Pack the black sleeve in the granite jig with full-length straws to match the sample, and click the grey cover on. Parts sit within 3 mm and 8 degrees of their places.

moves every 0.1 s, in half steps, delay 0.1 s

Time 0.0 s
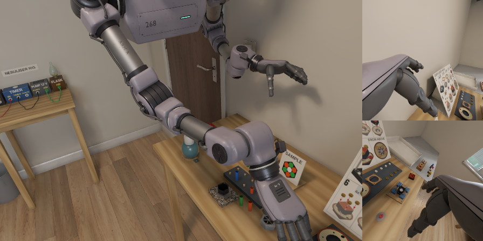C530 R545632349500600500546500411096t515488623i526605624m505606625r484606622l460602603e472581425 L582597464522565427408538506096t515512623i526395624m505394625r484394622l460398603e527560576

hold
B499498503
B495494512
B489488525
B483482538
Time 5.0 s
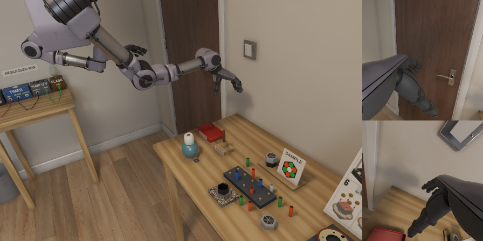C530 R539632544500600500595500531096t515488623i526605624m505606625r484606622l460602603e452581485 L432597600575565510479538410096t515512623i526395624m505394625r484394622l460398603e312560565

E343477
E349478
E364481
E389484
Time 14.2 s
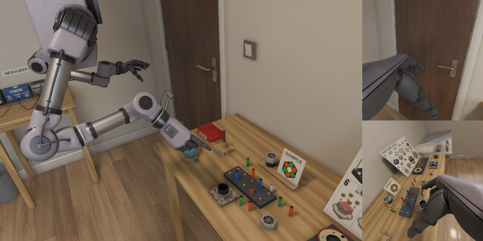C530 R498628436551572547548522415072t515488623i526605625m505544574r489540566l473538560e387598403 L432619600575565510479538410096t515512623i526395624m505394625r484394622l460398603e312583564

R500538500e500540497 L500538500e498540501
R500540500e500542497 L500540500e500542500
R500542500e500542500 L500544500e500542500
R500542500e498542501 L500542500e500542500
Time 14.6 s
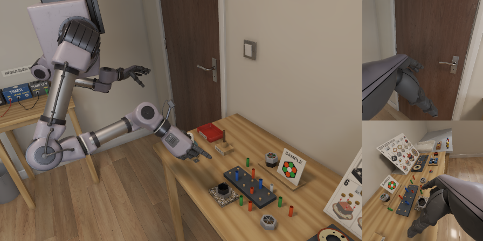C530 R498637436551572547548522415072t515488623i526605625m505544574r489540566l473538560e387607402 L432628600575565510479538410096t515512623i526395624m505394625r484394622l460398603e312592564

R500540500e500542500 L500540500e500540500
R500540500e502542499 L500540500e498542501
R500544500e500544500 L500544500e500544500
R500542500e500542500 L500540500e500542500
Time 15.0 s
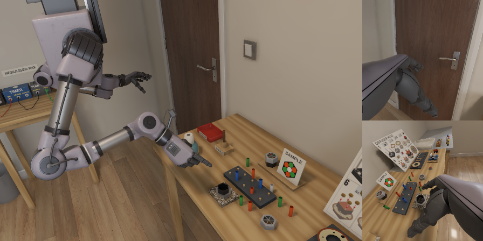C530 R498646436551572547548522415072t515488623i526605625m505544574r489540566l473538560e387616402 L432637600575565510479538410096t515512623i526395624m505394625r484394622l460398603e312600565

R500542500e500542500 L500542500e500542500
R500538500e500540497 L500538500e498540501
R500534500e503540493 L500534500e498540501
R500522500e506532491 L500524500e497532502
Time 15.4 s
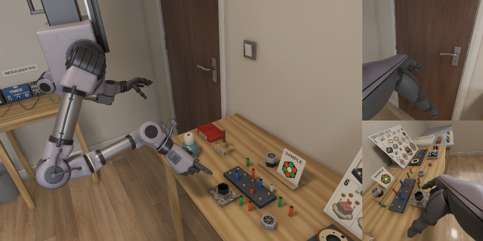C530 R498655436551572547548522415072t515488623i526605625m505544574r489540566l473538560e387625402 L432646600575565510479538410096t515512623i526395624m505394625r484394622l460398603e312609565

R500512500e504518495 L500514500e498518501
hold
hold
R504504499t500502501i500498501
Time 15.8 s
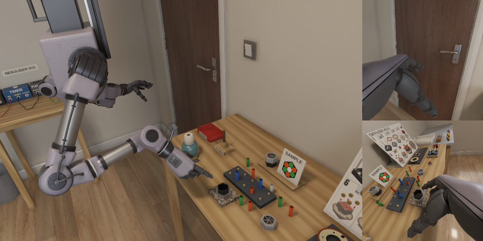C530 R498657436551572547548522415072t515488623i526605625m505544574r489540566l473538560e388627401 L432648600575565510479538410096t515512623i526395624m505394625r484394622l460398603e312612565

R512504499t500505501i499495501
R520506500t500508501i499492501
R527508503t500510501i499490500 L500500500
R531510502500502500500t500511501i499490500
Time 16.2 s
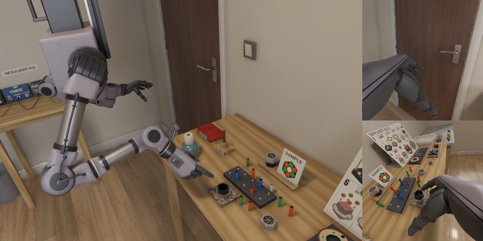C530 R501658436551572547548522415062t515493624i525598626m505544574r489540566l473538560e391629402 L432648600575565510479538410096t515512623i526395624m505394625r484394622l460398603e312612565

R534510503i499490500
R534510503i499490500
R534510503t500502498i499490500
R533510501t500506499i499490500
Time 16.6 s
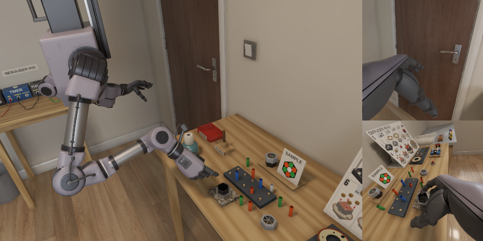C530 R509660437551572547548522415045t515503625i524584626m505544574r489540566l473538560e397634406 L432648600575565510479538410096t515512623i526395624m505394625r484394622l460398603e312612565

R533510501t500509500i499489500
R533510501t500510500i499489500
R534508503t500510500
R532508504500502500500t500509500i500495500
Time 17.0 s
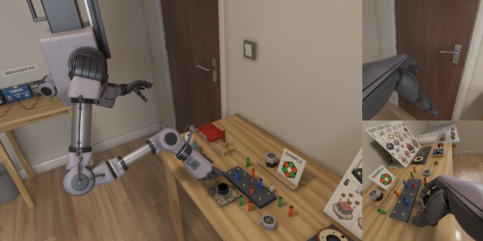C530 R516662437551572547548522415028t515513625i523571626m505544574r489540566l473538560e403637409 L432648600575565510479538410096t515512623i526395624m505394625r484394622l460398603e312612565

R531510502t500509500i500496500
R531510502t500509500
R533510501t500502499i500495499r500500499l500500499
R536510501t499500500i500499500r500499500l500499500
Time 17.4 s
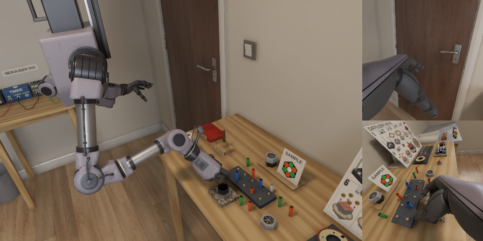C530 R522664438551572547547522414015t515524625i522566626m505544574r489540566l473538560e409639413 L432648600575565510479538410096t515512623i526395624m505394625r484394622l460398603e312612565

R534510503t500502500r500499500l500499500
R532508504t500503500i500498500r500500499l500501500
R534508503502502499500t501507498i500494498m500500497r500500498l500500498
R534510503t500502500i500501500m500499500r500501500l500501500
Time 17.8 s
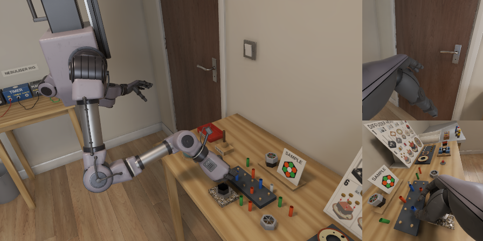C530 R530666438551572547547522414012t515526624i522563625m505544574r489540565l473538559e416641417 L432648600575565510479538410096t515512623i526395624m505394625r484394622l460398603e312612565

R533510501m500500501r500500501l500500501
R533510501
R533508501
R531508502i500501500
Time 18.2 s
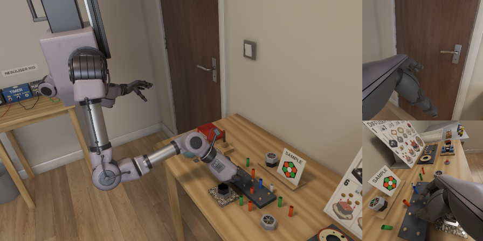C530 R537668438552572547546523414012t515527624i522565626m505544574r489540566l473538560e422642420 L432648600575565510479538410096t515512623i526395624m505394625r484394622l460398603e312612565

R528508502
R521506502
R516504501
R510504500
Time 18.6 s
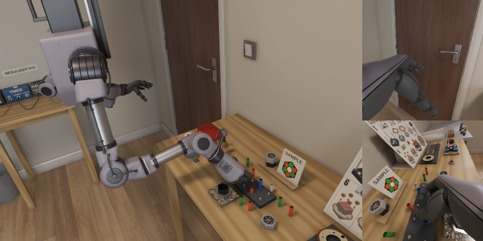C530 R542669439552571547546523414012t515527624i522566626m505544574r489540566l473538560e426643423 L432648600575565510479538410096t515512623i526395624m505394625r484394622l460398603e312612565

R507502500
hold
R503500500
hold
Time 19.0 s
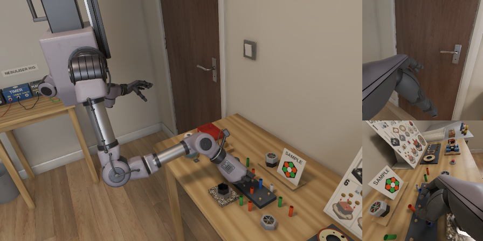C530 R544670439552571547546522414012t515527624i522566626m505544574r489540566l473538560e427643423 L432648600575565510479538410096t515512623i526395624m505394625r484394622l460398603e312612565

hold
hold
R504502505
R511504512
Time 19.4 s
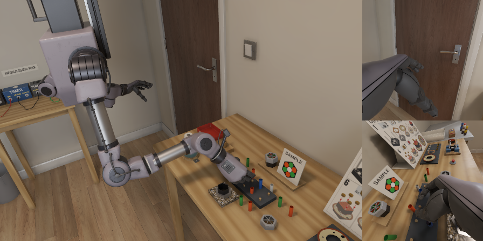C530 R544670439552572547546522414012t515527624i522566626m505544574r489540566l473538560e427643424 L432648599575565510479538410096t515512623i526395624m505394625r484394622l460398603e312612565

R519506519
R524508522
R520512520500502500500
R513512515
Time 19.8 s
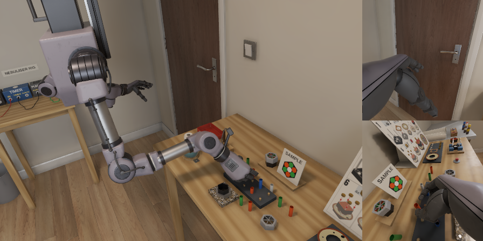C530 R548672443552572547546522414012t515527624i522566626m505544574r489540566l473538560e431644430 L432648600575565510479538410096t515512623i526395624m505394625r484394622l460398603e312612565

R506510508
R504508502
hold
hold
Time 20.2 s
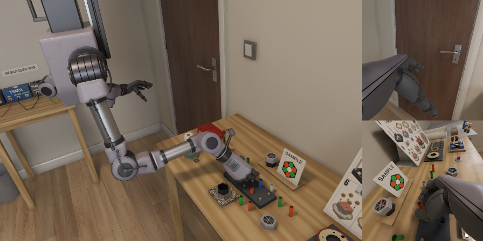C530 R549673444552572546546522414012t515527624i522566626m505544574r489540566l473538560e432644432 L432648600575565510479538410096t515512623i526395624m505394625r484394622l460398603e312612565

Rt500502500i500498500
Rt500505500i500495500
Rt500505500
Rt500505500i500495500
Rt500504500i500495500
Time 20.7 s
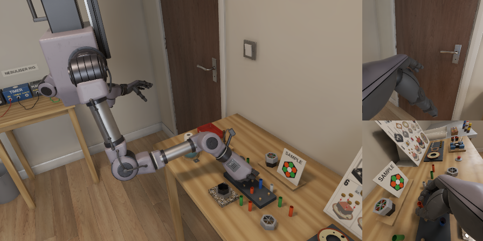C530 R549673444552572546546522414005t515532624i522561626m505544574r489540566l473538560e432644432 L432648600575565510479538410096t515512623i526395624m505394625r484394622l460398603e312612565

Rt500504500i500495500
Rt500504500i500494500
Rt500503499i500497499
Rt501506498i500494497m500500497r500501498l500500498
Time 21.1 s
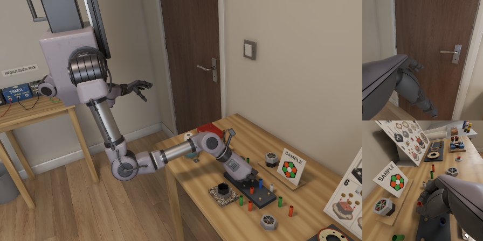C530 R549673444552572546546522414001t515535625i521557627m505544574r489540566l473538560e432644432 L432648600575565510479538410096t515512623i526395624m505394625r484394622l460398603e312612565

Rr500500497
Rt501508498i499492498m500500497r500500497l500500497
Rm500500497r500500497
Rm500500497r500500497l500500498
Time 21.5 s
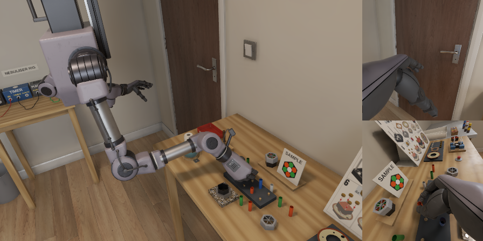C530 R549673444552572546546522414000t515536624i521556626m505544571r489540563l473538557e432644432 L432648600575565510479538410096t515512623i526395624m505394625r484394622l460398603e312612565

Rm500500497r500500497l500500498
hold
Rm500500497r500501498l500501498
R500496500
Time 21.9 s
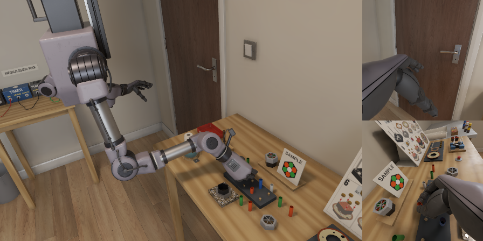C530 R549673444552572546546522414000t515536624i521555626m505544567r489540559l473538554e432644432 L432648600575565510479538410096t515512623i526395624m505394625r484394622l460398603e312612565

R498490501
R495482496
R487476489500504500500
R471474474500508500500
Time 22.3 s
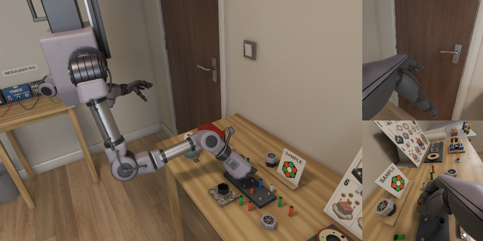C530 R548670443553571546545522413000t515536624i521555626m505544566r488541558l473539554e431644431 L432648600575565510479538410096t515512623i526395624m505394625r484394622l460398603e312612565

R453476462500512500500
R438480449500518500500
R429482440500520500500
R427482437500520500500
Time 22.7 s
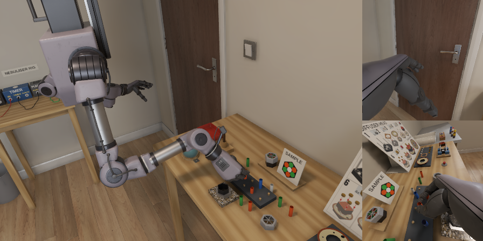C530 R536665433558571539534522409000t515536624i521555626m505544565r488541558l473539554e421642419 L432648600575565509479538410096t515512623i526395624m505394625r484394622l460398603e312611565

R428482439501520502500
R432484443501520502500
R439486450500518500500
R456490463500512500500
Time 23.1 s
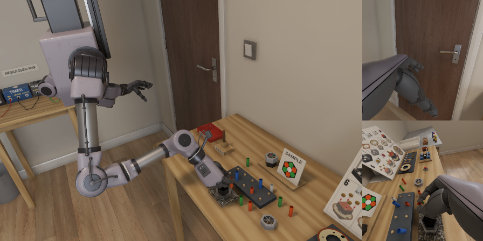C530 R522661421563571531521523405000t515536624i521555626m505544565r488541558l473539554e410633401 L432648600575565509479538410096t515512623i526395624m505394625r484394622l460398603e312611565

R472494476501508502500
R485496486
R493498493500502500500
hold
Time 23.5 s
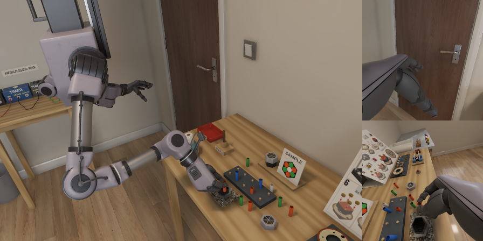C530 R518660417564572529517523404000t515536624i521555626m505544565r488541558l473539554e408627394 L432648599575565509479538410096t515512623i526395624m505394625r484394622l460398603e312611565

R499500498
hold
hold
hold
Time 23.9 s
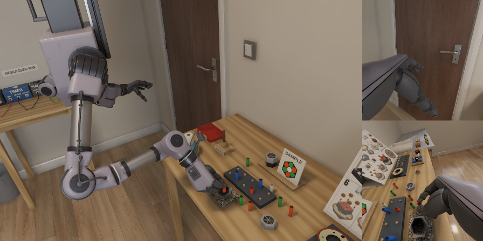C530 R517660417564572528517523404000t515536624i521555626m505544565r488541558l473539554e408627394 L432648600575565510479538410096t515512623i526395624m505394625r484394622l460398603e312612565

R500502510
R500506520
R500510534
R501512546
R501512549
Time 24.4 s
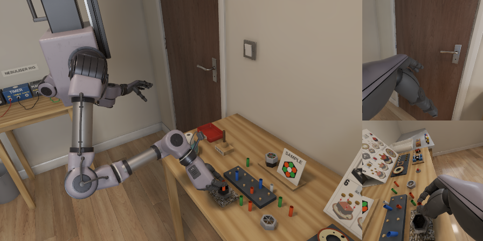C530 R517662422564572528517523404000t515536624i521555626m505544565r488541558l473539554e406636407 L432648600575565510479538410096t515512623i526395624m505394625r484394622l460398603e312612565

R500512544
R501516529
R502518516
R499522506
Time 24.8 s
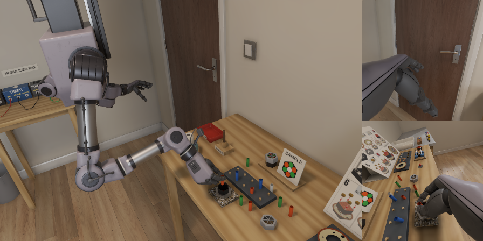C530 R518665430564572528517523404000t515536624i521555626m505544565r488541558l473539554e405642420 L432648600575565510479538410096t515512623i526395624m505394625r484394622l460398603e312612565

R500524503
R498524501
R500522503
R500520503
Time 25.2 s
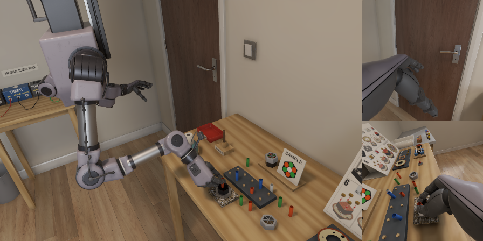C530 R518670430564572528517523404000t515536624i521555626m505544565r488541558l473539554e404642423 L432648600575565510479538410096t515512623i526395624m505394625r484394622l460398603e312612565

R501516502
R501510502
hold
R500502500t503507498r500501500l500501499
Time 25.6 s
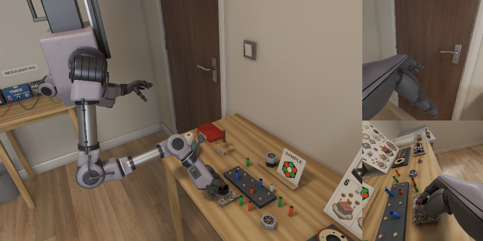C530 R518673431564572528517523404000t515536624i521555626m505544565r488541558l473539554e404643424 L432648600575565510479538410096t515512623i526395624m505394625r484394622l460398603e312612565

hold
hold
hold
Rt501503499i500496498
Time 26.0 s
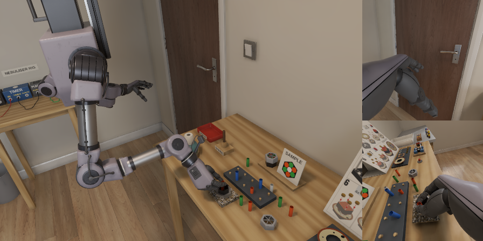C530 R518673431564572528517523404000t516536624i521555626m505544565r488542558l472540553e404643424 L432648600575565510479538410096t515512623i526395624m505394625r484394622l460398603e312612565

Rt499500500i500499500
Rt500499500i500501500
Ri500501500
Rt500499500i500501500
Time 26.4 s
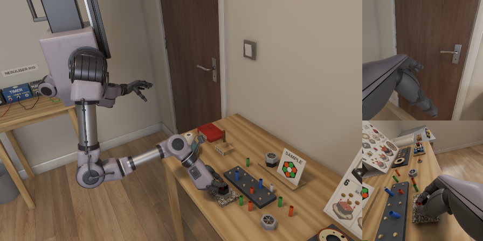C530 R518673431564572528517523404001t515535625i521557626m505544565r488542558l472540553e404643424 L432648600575565510479538410096t515512623i526395624m505394625r484394622l460398603e312612565

Rt500499500i500501500
Rt500495500i500505500
Rt500495500i501506500m500500504r500499504l500499503
Ri501504500m500500506r500499505l500498505
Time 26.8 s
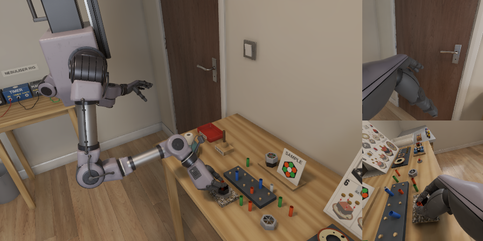C530 R518673431564572528517523404005t515532625i522560626m505544566r488542558l472540553e404643424 L432648600575565510479538410096t515512623i526395624m505394625r484394622l460398603e312612565

Rt500499500m500500506r500499505l500498505
Rt500501500m500500504r500499504
Rm500500503l500500502
hold
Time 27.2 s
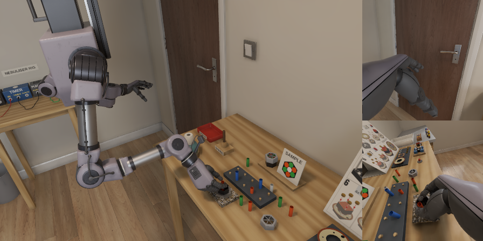C530 R518673431564572528517523404008t515530625i522563626m505544573r489540565l473538559e404643424 L432648600575565510479538410096t515512623i526395624m505394625r484394622l460398603e312612565

Rr500500501
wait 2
R500494500
R500486497
R505476489498498504500
R509472479495496506500t500499500
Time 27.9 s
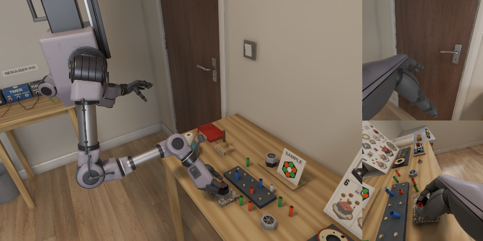C530 R518671430564572528517523404008t515530625i522563626m505544574r489540566l473538559e405642422 L432648600575565510479538410096t515512623i526395624m505394625r484394622l460398603e312612565

R519478459491492514500t499497500i500503500
R526490444487490519500
R529506437487490519500t500498500
R526520441487492519500
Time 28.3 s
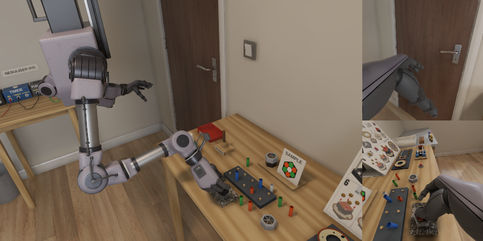C530 R522668421554580526520518404012t515528625i522565626m505544574r489540566l473538559e414637407 L432648599576565509479538410096t515512623i526395624m505394625r484394622l460398603e312611565

R519524454489494515500
R513518471494496509500
R505512486498498504500
R501508494
